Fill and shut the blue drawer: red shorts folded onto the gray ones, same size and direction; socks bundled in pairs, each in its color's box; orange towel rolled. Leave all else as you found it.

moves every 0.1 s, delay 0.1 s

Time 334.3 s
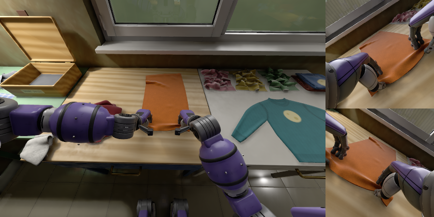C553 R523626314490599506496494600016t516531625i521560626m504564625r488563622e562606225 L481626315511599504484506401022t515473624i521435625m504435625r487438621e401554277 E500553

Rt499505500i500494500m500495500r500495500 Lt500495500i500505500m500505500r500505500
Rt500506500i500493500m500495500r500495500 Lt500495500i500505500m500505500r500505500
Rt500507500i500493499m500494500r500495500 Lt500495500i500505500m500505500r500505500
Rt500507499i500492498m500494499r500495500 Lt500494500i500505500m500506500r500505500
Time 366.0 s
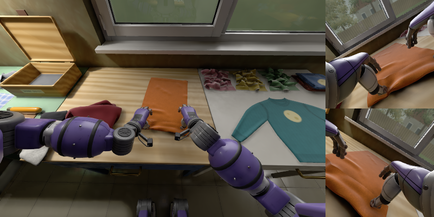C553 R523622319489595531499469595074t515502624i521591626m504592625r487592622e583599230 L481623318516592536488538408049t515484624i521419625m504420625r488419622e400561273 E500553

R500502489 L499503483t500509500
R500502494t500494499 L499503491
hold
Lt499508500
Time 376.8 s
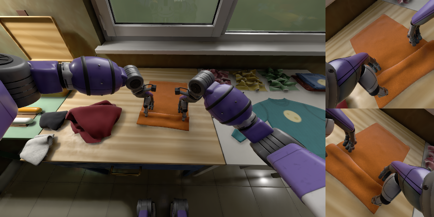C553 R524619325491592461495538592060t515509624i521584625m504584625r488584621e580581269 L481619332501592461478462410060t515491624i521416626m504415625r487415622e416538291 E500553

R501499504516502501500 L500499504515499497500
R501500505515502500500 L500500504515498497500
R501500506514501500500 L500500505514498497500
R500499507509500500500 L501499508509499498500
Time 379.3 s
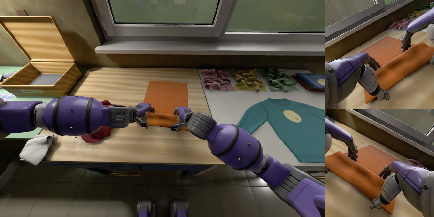C553 R518624317483598510501490599080t515499624i521594625m504594625r488595621e588591246 L482624322520598505475510404080t515501624i521406626m504406625r487406622e398551276 E500553

hold
R500500500 L500501500
hold
Rt500503500i500496500m500497500r500497500 Lt500498500i500502500m500503500r500503500
R500500502501500500500t500509500i500491500m500492500r500491500 L500501502t500492500i500507500m500508500r500508500
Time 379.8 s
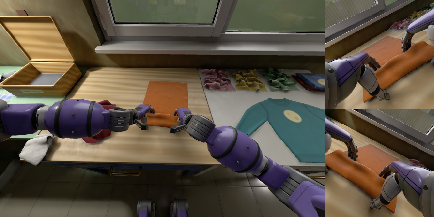C553 R518625317483598511501489599080t515499624i521594625m504594625r488595621e588592245 L482625322520598506475511404080t515501624i521406626m504406625r487406622e398552275 E500553

R500500503502500500500t500513500i500487500m500488500r500487500 L500501503501500500500t500488500i500511500m500512500r500512500
R500501504502500500500t500512500i500487500m500488500r500488500 L500501504502500500500t500489500i500511500m500512500r500512500
R500501504t500511500i500487500m500488500r500488500 L501501503t500489500i500511500m500512500r500512500
R501500503502501500500t500510500i500488500m500488500r500488500 L501501503502499499500t500490500i500512500m500512500r500512500
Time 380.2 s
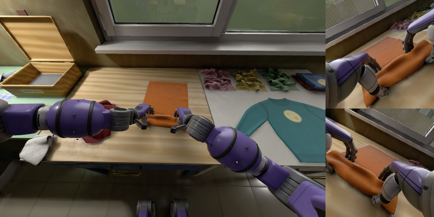C553 R518625318483598513501487599053t515512624i521580625m504580626r488580621e588592244 L482625323520598508475513404056t515490624i521418626m504418625r487419622e399553276 E500553

R501500503503501500500t500510500i500495500m500494500r500495500 L500501503502499499500t500490500i500511500m500511500r500505500
R501500503t500504500i500495500m500495500r500495500 L500501503502499499500t500491500i500506500m500505500r500505500
R500500504502500500500t500503500 L500502503503500499500t500497500i500503500m500504500
R500500504503500500500t500501500i500499500m500499500r500496500 L500502504503500499500t500497500r500503500
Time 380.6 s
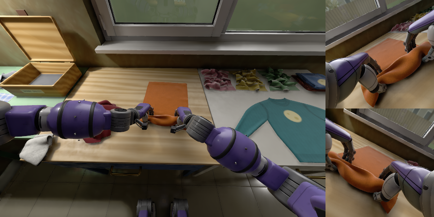C553 R518625320483597516502484599034t515521624i521571625m504571626r488571621e588592244 L482625324521597511476516404034t515478625i521429626m504428625r487428622e399554275 E500553

R500501503504501500500t501506499i500497499m500498499r500495500 L500501504503499499500t500496499i500504499r500507500
R501501503504501500500t501511498i500495499m500496499r500495500 L500502504504499499500t500491498i500507498m500503499r500507500
R501500503504501500500t501511498i500494499 L500501503504499499500t500490498i500507499m500503499r500506500
Rm500497500r500497500 Lt500494499
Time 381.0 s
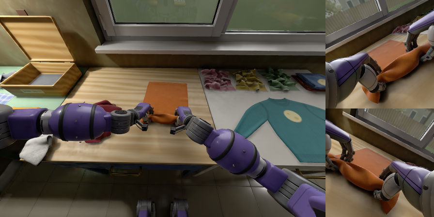C553 R518625321483596522503478598023t516529623i521567624m504567625r488565622e587593243 L482625326523596517477522405025t515473624i521435624m504432625r487435622e399556274 E500553

R500500500501500500500t499502500m500498500r500497500 L500500501501500500500t500499500i500501500r500502500
Rt499499501 Li500501500r500503500
Rt499498501i500500501r500498500 L500501500t500501500
Rt499498501m500499500r500498500 Lt500501501m500500501
Rm500498500r500498500
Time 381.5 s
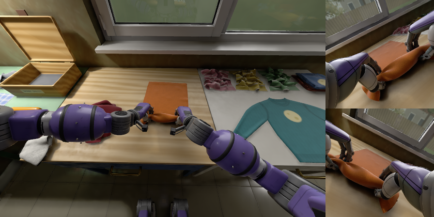C553 R518625322483596524503477597019t516531624i521565625m504565625r488562622e587593242 L482625326523596518477523405022t515472623i521437625m504434624r487438622e399557274 E500553

Ri500499500r500498500 Lr500502499
Rr500498500 Lm500501500r500503499
Rt500501500i500498500m500498500r500498500 Lt500499500i500502500m500502500
R500500501502500500500t500506498i500496499 L500501500502499499500t500495499i500504500m500503500
R500500501504501500500t500507498i500495499m500497499 L500501501504499499500t500493498i500505499r500503500
R500501501506501500500t500507498r500499500e501501494 L500501501506499499500t501492498i500505499m500503499
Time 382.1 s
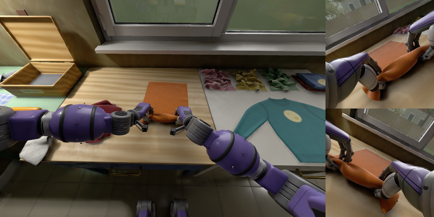C553 R518625322483595525503475597017t516531624i521563625m504563625r488559622e587593242 L482625326523595519478524406020t515472624i521438625m504435625r487439622e398557273 E500553

R500501500507501500500 L500501500507499498500m500503499r500503500
R500500500505501500500r500499500
Rm500498500 Lt500495499
Li499504499m500502500
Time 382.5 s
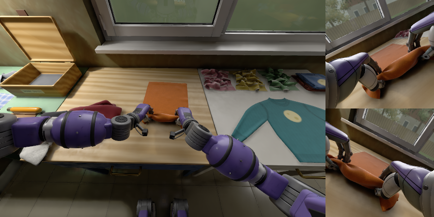C553 R518625322484593533505468594012t516534623i521561625m504562625r488558622e587594239 L483625327525593527480532408014t516468623i521440625m504437625r487441622e398561271 E500553

Ri500497499r500499500 Lt500498500i500503499m500501500r500502499
Lt500499500i500502500
R501499501497500500500 L499500501497500501500
R501498502494499500500 L499498502494501502500t500497499i500503499r500502500
R502497503490498500500 L499497503491502502500m500501500
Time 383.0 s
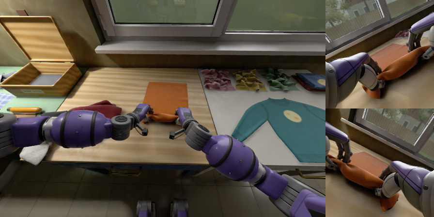C553 R518625322484593531505469595012t516534623i521561625m504561625r488558622e587594240 L482625327524594526479531407015t516469624i521440625m504438625r487442622e398560272 E500553

R502496504487498500500 L499496504488502503500t500497500
R501496504486498500500 L500496505487502504500e507476517
R501496504486497500500t500504499m500498499 L500496505486502504500e508474518
R502496505487497500500 L500496505487502504500t500496499i499503500m500502500r501502500e509476516
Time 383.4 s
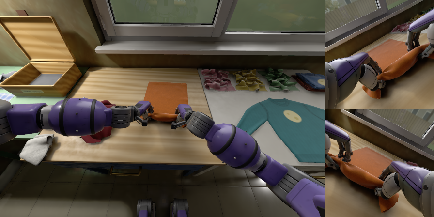C553 R519624323483597514502486599011t516534623i521560624m504561625r488557622e587591247 L482624328520597509475514404014t516469624i521441625m504438625r487443622e400552277 E500553

R502496506487498500500t500504499 L500496505487502504500t500495499
R502496506486498499500 L500495506486503504500t500493498i500504499
R501497506486497499500r500499500 L500496506486503503500t500493498i500505498m500502499r500501499
R501496507486497500500 L500496507487502503500r500501499
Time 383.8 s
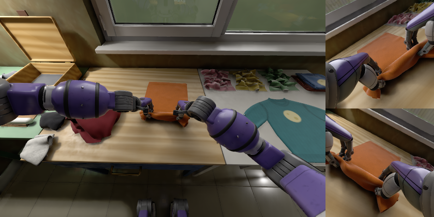C553 R519623324483598494499506600010t516535623i521560624m504560624r488557622e586588256 L482623329515598489472493404013t516468624i521441625m504440625r488445622e405543284 E500553

R502496507487498500500i500497500 L500497507487502504500
R502496508487498500500 L501496508487502504500t500494499i500504500m500501500
R501496509487498500500t500504499 L501496509487502504500
R501496510486498500500m500498500 L501497509487503504500
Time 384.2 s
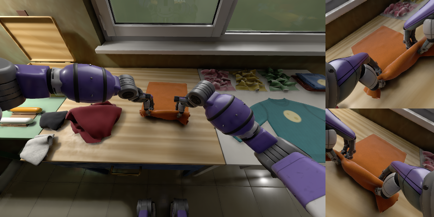C553 R520621327483595473495526596009t516535623i521560625m504560624r488556622e582584264 L482621332509595470470474408012t516468624i521442625m504441625r488446621e411537289 E500553

R501498510486497499500r500499500 L502498509486503504500t499495499m500502500r500502500
R501499510487497499500t500505499i500497499 L502499509487502503500
R501500510487498500500 L502500510487502503500t499496499
R501501511487498500500 L501501511487503504500r500502500
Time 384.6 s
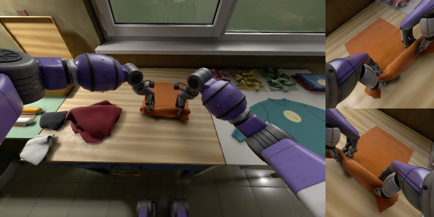C553 R520620330485587453491546588009t516535623i521559625m504559625r488556622e576580273 L483620335503587451468454417012t516469625i521442626m504442625r488447621e420537293 E500553

R501502512487498500500m500498500r500499500 L502503512487503504500i500503499
R501504513487497499500t499503499 L502504513487503504500t499496499
R502505513487497499500 L502505513487502504500i499502499
R502504511489498500500t499502500i500498500 L501505512490502504500
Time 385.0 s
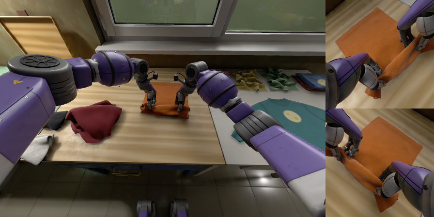C553 R521620334487576436488563577008t516535623i521559625m504559625r488555622e567574282 L483620339496576435468437429012t516470625i522443626m504442625r488448622e436543297 E500553

R501503508492499500500t499502500i500499500 L501504508493502503500
R501502504t499502500r500499500 L500501504496501501500i500502500
Rt499502500
R500501500500500499500t499501500 Lt499496499
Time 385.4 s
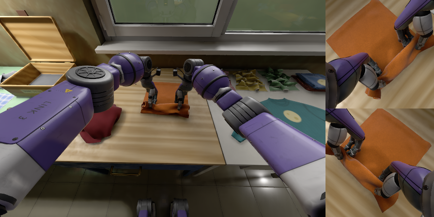C553 R521621338488567427486572568009t516534624i521559625m504558625r488554622e559568287 L484621342492567426469428438013t516470625i521442626m504442625r488448622e456550297 E500553

Rr500499500
R500500500
Ri500499500
Rt499501500
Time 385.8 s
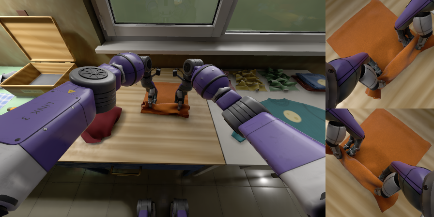C553 R521621338489567427487572568010t516534625i521559625m504558625r488553622e559568288 L484621343492567426469428438013t516470625i521442626m504442625r488448622e457550297 E500553

hold
hold
Rr500499500
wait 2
R501497504506501500500t499500499i499500500m500501500r500502500 L499497505506499499500t499498500i500501500m500498501r500498500
R502494507513502500500t499491500i500509501m500510501r500509501 L499494508512497497500t499506500i500491500m500489501r499487502
R502494508516503501500t499480500i500519500m500517500r499526501 L499493508515497496500t499516500i500480500m500481501r499476501e452479502
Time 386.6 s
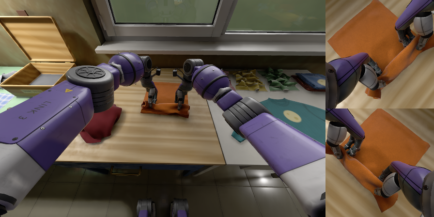C553 R521621338488570429487570571011t516533625i521560625m504559625r488553622e560569287 L484621344492570429469430435013t516470625i521442626m504442625r488448622e452548297 E500553

R502495509516503501500t500478500i500519500m501519500r500528499e522508489 L501494508516497495500t500519499i500479499m500478499r500475500
R502496509516503500500i500515499m501514499 L502495509516497495500t500514499i500483499m500486499
R501496510516503500500m500510500r500509499 L501496510516497495500m500492499r501490499
R501498509516503501500 L500499509516497495500m500497500
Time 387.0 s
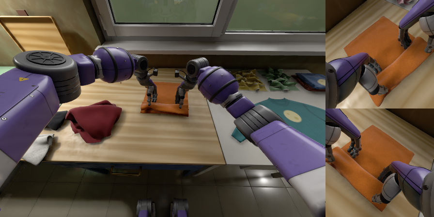C553 R522619343486585449491550586053t515511625i521581626m504579625r487582622e569573282 L484619348500585447468449420054t515488625i521419626m504419625r487421623e435540298 E500553

R502499509517503501500r500501500 L501498509516497495500i500499500r500497499
R502500509517503500500 L501499509516497495500
R501500509517503500500 L501500509516497496500
R501501510516503501500 L501501511516497496500
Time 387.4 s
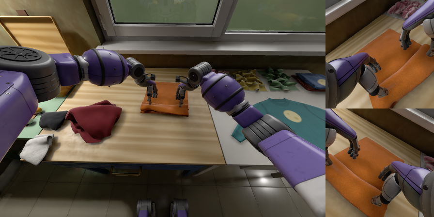C553 R523619348484595473495527596060t515509624i521584625m504584625r487585622e575577277 L485619353508595469469473409060t515491624i521415625m504416625r488416622e426537295 E500553

R502502512516503501500 L501502512516497495500e492498497
R503501514511502500500 L502501513510498496500e500499500
R502499515 L502499516
R501499512 L502499512501500500500
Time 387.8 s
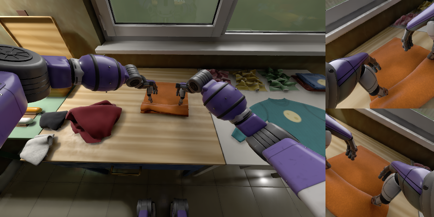C553 R524619354483598494499506600060t515509624i521584625m504584626r487585622e578580272 L486619359515598489472494404060t515491624i521415625m504416625r487415621e423537295 E500553

L501500505
hold
hold
R500501503503500500500 L501500502502499500500
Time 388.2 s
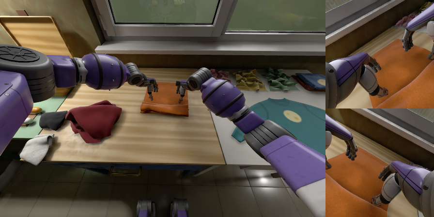C553 R524619357483598494499505600060t515509624i521584625m504584626r487585622e576579274 L486619362515598490472495404060t515491624i521415625m504416625r487415621e425537295 E500553

R499501506505501500500 L502501505505499499500
R499502506507501500500 L502502505507499498500
R499502505509501500500 L502502504508498498500
R499503503509502500500 L501503502508498497500
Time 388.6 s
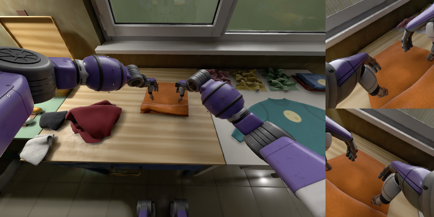C553 R524619359483598501499499600060t515509624i521584625m504584626r487585622e576580273 L487619364517598497473501404060t515491624i521415625m504416625r487415621e424538295 E500553

R499504500509502501500 L501504499509499497500
R499505496509501500500 L500506496509498498500
R500507493509502500500 L499507494509498498500
R499505492508502500500 L499505493508499498500
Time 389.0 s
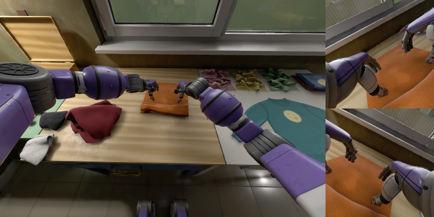C553 R523621360483597515502485599060t515509624i521584625m504584626r487585622e577584268 L488621364520597510476515404060t515491624i521415625m504416625r487415621e420546292 E500553

R499503491507501500500 L499503491506499498500
R499502488 L498501488504499498500
R498501486502500500500e507504490 L498500485503500499500
R497500483502501500500e507504489 L498500482502500500500e488504492
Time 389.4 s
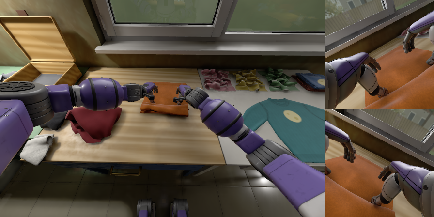C553 R523622356483595525504475597060t515509624i521584625m504584626r487585622e578588262 L487622360523595519478524405060t515491624i521415625m504416625r487415621e414553287 E500553

R497501479502501500500 L497501479502500500500e487504491
R497500476502500500500 L497500476502500499500e485505488
R497500473 L497500473
R497499470501500500500 L496499470501499500500
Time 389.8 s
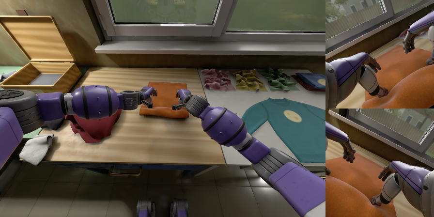C553 R522622347483594528504472596060t515509624i521584625m504584626r487585622e581590256 L486622352524594523478528406060t515491624i521415625m504416625r487415621e408555283 E500553

R496500469502500500500 L496500468502499500500
R497500474 L497500474
R497500481 L497500481
R498500490500500500500 L499500490
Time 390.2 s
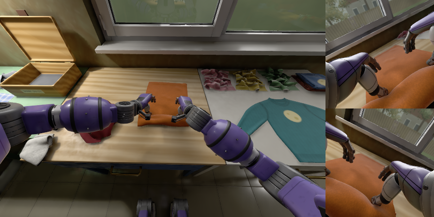C553 R520622335483594531504470595060t515509624i521584625m504584626r487585622e584593247 L484622339524594525480530407060t515491624i521415625m504416625r487415621e402558276 E500553

L500501496
hold
Lt500501500
hold
Lt500502500
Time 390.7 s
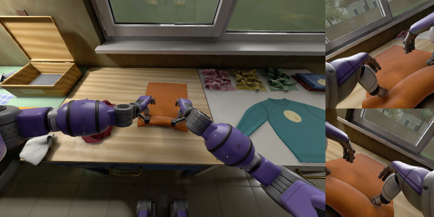C553 R520622332483594531504470595060t515509624i521584625m504584626r487585622e584594245 L484622336524594525479530407060t515490624i521415625m504416625r487415621e401559275 E500553

hold
L500501500
Lt500502500
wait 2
R500499500t500501500i500499500m500499500 L500499500501500499500t499501500i500501500r500501500
R500493501502501500500t500505500i500495500m500495500r500495500 L500493501502500499500t499495500i500505500m500505500r500505500e498496500
R500486501504501500500i500495500 L500486502504500499500e497494500
R500483499505501500500t500505500i500495500m500495500r500495500 L500483501506499499500t500495500i500505500m500505500r500505500
